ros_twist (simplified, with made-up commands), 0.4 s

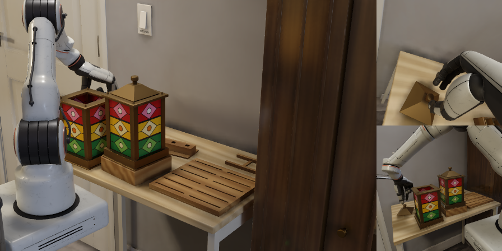R 588 439 107, 4 -1 -100, 94 -34 4, 39, tips 21 36 177, 34 96 178, 9 96 178, -15 57 93, -31 56 85. Base. Camera -649 -1172 850, 68 63 -38, 69 -73 1

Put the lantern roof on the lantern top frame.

twist: {linear: {x: -0.003, y: 0.001, z: -0.085}, angular: {x: 0.00, y: 0.00, z: -0.02}}
gripper: {position: 0.039}
thumb: {thumb_x: 0.000, thumb_y: 0.000, thumb_z: 0.000}
index: {index_x: 0.000, index_y: 0.000, index_z: 0.000}
middle: {middle_x: 0.000, middle_y: 0.000, middle_z: 0.000}
ring: {ring_x: 0.000, ring_y: 0.000, ring_z: 0.000}
little: {little_x: 0.000, little_y: 0.000, little_z: 0.000}
cmd_vel: {linear: {x: 0.000, y: 0.000}, angular: {z: 0.000}}
